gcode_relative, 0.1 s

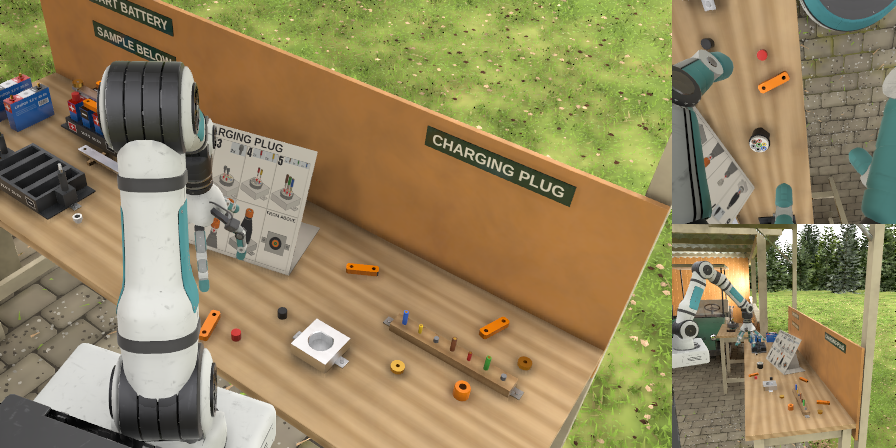R 485 184 271, 0 0 -100, -20 98 0, 130, tips 0 -74 147, 112 -37 129, 43 59 147, -43 59 147, -112 -37 129. Base. Camera -404 -348 1207, 73 22 -65, 33 -94 5

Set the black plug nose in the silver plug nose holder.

G91 G1 X8.6 Y9.5 Z-12.7 A0.2 B0.4 C3.8 S113.9
M100 (thumb) 0.0 2.8 0.0
M100 (middle) -1.8 -2.5 0.0
M100 (ring) 1.8 -2.5 0.0
